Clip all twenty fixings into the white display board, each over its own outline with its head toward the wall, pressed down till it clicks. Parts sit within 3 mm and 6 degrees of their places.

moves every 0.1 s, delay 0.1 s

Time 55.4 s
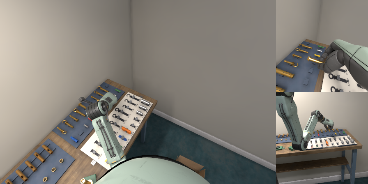C549 R449673369467590528555494583000t519542648i522569650m508554575r487552568e495666258

R506503442497500496500
R505505443496500495500
R505509445495500494500
R505512450495500494500t504514495
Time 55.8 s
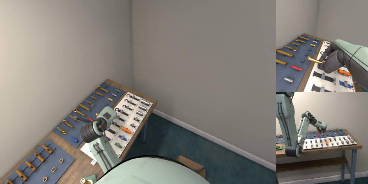C549 R452675343473593525555494583000t519542648i522569650m508554575r487552568e504667243

R504514460495500495500
R502515474496500496500
R501513486
R500508495
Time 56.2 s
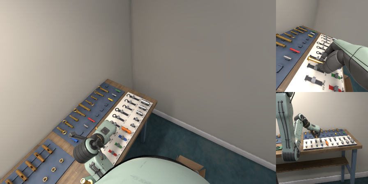C549 R453681328479596520555494583000t520542648i522569650m508554575r487552568e510667237

R499502499499500499500
R500500500
R500500500
hold
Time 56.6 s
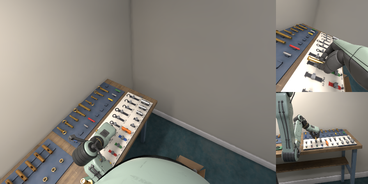C549 R454682327480596519555495584000t520542648i522569650m508554575r487552568e510667237

hold
R500506500500502500500
R501512500500504500500
R501512500
R500509500
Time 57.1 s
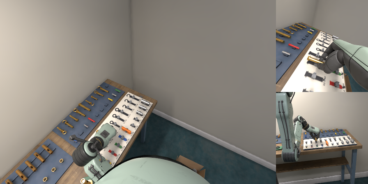C549 R454685327481596520558495582000t520542648i522569650m508554575r487552568e511667237

R501505500
R501502499t503511497i501490497
R501501499t501504499i500497499
Rt500499500i500501500
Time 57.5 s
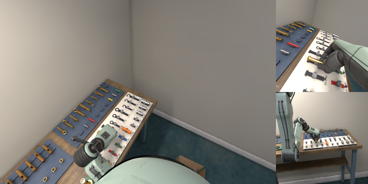C549 R454687327481596520558495582001t520542648i522569650m508554575r487552568e512667236

hold
Rt500499500
Rt500499500i500500499
Rt500497500i500503500
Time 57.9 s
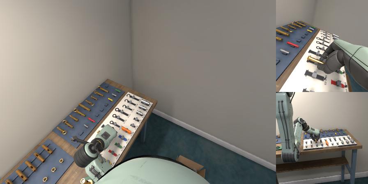C549 R454688327481596520558495582003t520540648i522571650m508554575r487552568e512667236

Ri500503500
Ri500503500m500500501r500499501
Ri499502500m500499506r500498506
Ri499502500m500499507
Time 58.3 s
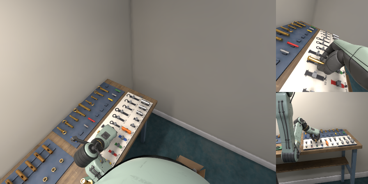C549 R454688327481596520558495582007t520537648i522574650m508554576r487551568e512667236

Rr500499507
Rr500499506
Rm500500503r500499505
hold
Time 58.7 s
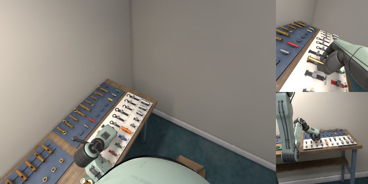C549 R454688327481596520558495582008t520537648i521576650m508553582r487549577e512667236

R500498500m500500503
R499489500497498499500i499500500m500500503r500500501
R497482500493497496500
R489485497489495494500m500500503
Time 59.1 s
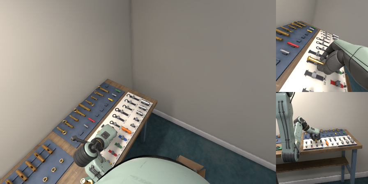C549 R454684327482597516556496583008t520537648i521576650m508553587r487549579e508667240

R483493494488494493500
R487500495492496495500m500500502
R496504498
R501508499
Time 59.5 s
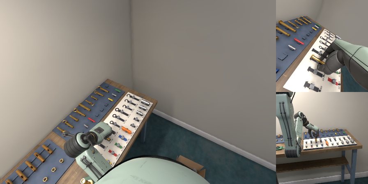C549 R449682324489599502551503586008t520537648i521576650m508552589r487549580e501667246

R502511500
R501513500
R501516499
R500516498t499499501i499503502
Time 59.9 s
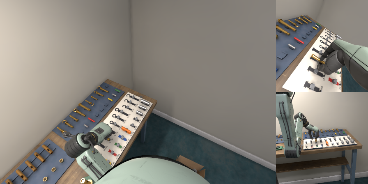C549 R449684325489599504551502586006t520537648i521573649m508552589r487549580e502667245

Ri499505502
hold
R499516498i499507503
R499514498i498508503
R499502498i498509503
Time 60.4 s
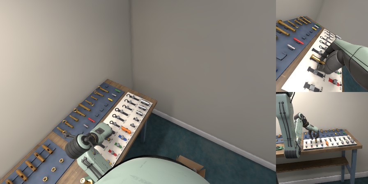C549 R449684326489599506551501586007t519536649i521572649m508552589r487549580e502667245

R499490498i498510502
R501489500
Ri500499499
Ri500496499
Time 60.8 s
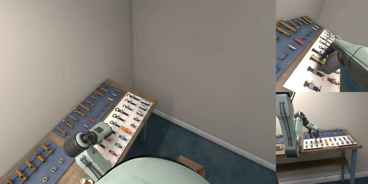C549 R450681324489599503551503586012t519536649i520581651m508553590r487549580e500667246

Ri500496499
R499500500i500497500
hold
R499499501500499500500i500499500
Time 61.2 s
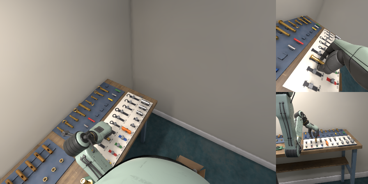C549 R450680324489599502551504586009t519536649i521576651m508553589r487549580e500667246

R497494505499494499500
R494490511499487497500
R489490518499478495500
R486491523499471494500
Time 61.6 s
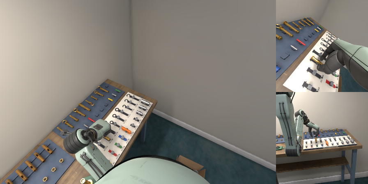C549 R448678327492600500538503593009t519536649i521576650m508553590r487549580e497667250

R485493524500468493500
R485494524501468493500
R485495524502468493500
R484495524503468494500
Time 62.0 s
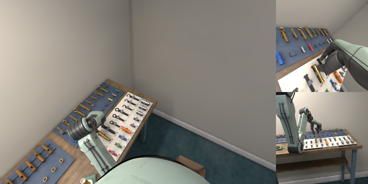C549 R442674338504600498491502600009t519536649i521576650m508553590r487549580e492666257

R484496524503468494500
R485497524504468494500
R486498523505468495500
R486498522506468496500
